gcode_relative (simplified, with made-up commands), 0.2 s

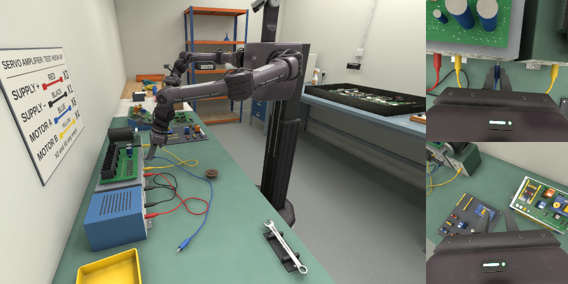R 554 -324 225, 55 39 -74, 58 -82 0, 32. L 679 162 61, 39 0 -92, 2 -100 1, 12. Base. Camera 647 1001 505, -27 -87 -43, -96 29 0

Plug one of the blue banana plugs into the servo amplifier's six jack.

T2 G91 G1 X7.5 Y0.0 Z-0.1 A0.0 B0.0 C0.0 S0.0
